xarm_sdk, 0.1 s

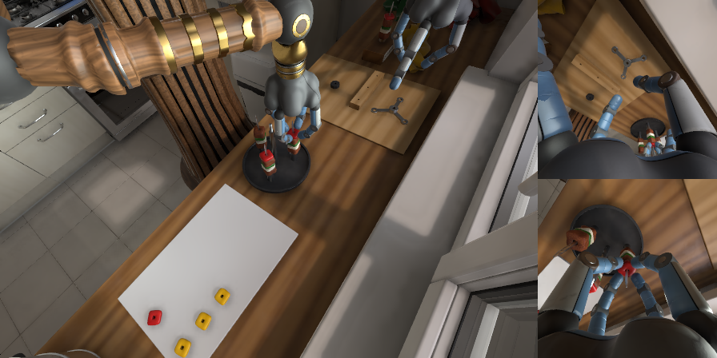R 578 6 138, 0 0 -100, 96 29 0, 28, tips 0 -24 178, 23 -1 178, 0 24 178, -25 0 178. L 675 367 198, 0 0 -100, 98 20 0, 36, tips 0 28 179, 146 0 157, 0 -28 179, -146 0 157. Camera 904 -294 637, -44 26 -86, 66 74 -11
right.set_servo_cartesian([578.5, 6.3, 138.1, 179.9, -0.1, 106.9])
right.set_gripper_position(124)
right.move_thumb(0.0, -24.1, 178.4)
right.move_index(23.3, -0.8, 178.2)
right.move_middle(0.0, 23.9, 178.5)
right.move_ring(-24.9, -0.4, 178.5)
left.set_servo_cartesian([675.3, 367.3, 198.1, 179.8, 0.1, 101.5])
left.set_gripper_position(157)
left.move_thumb(0.0, 28.0, 179.2)
left.move_index(145.7, -0.1, 157.4)
left.move_middle(0.2, -27.7, 179.0)
left.move_ring(-145.9, 0.1, 157.3)

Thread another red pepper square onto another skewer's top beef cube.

right.set_servo_cartesian([578.5, 6.4, 139.3, 179.9, -0.1, 106.9])
right.set_gripper_position(139)
right.move_thumb(0.0, -25.7, 178.2)
right.move_index(25.3, -0.8, 177.2)
right.move_middle(0.0, 25.3, 178.2)
right.move_ring(-26.3, -0.4, 178.2)
left.set_servo_cartesian([675.3, 367.5, 197.9, 179.8, 0.1, 101.5])
left.set_gripper_position(156)
left.move_thumb(0.0, 27.9, 179.2)
left.move_index(145.8, -0.1, 157.3)
left.move_middle(0.2, -27.8, 179.0)
left.move_ring(-146.0, 0.1, 157.2)
